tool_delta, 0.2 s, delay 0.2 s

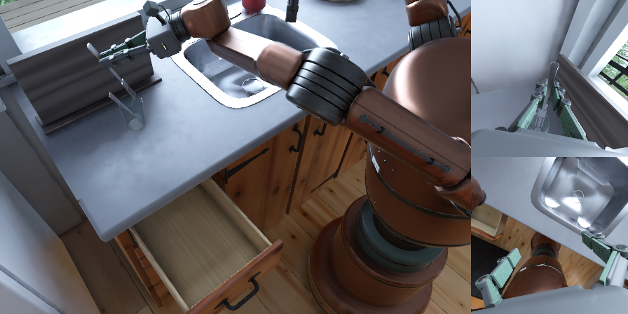R 139 472 851, 0 100 0, 11 0 99, 138. L -303 534 720, -92 38 -9, -10 -2 99, 13. Camera 1693, 0 79 62, 100 0 0

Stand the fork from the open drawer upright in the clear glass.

R500500500 L501513506497502504488
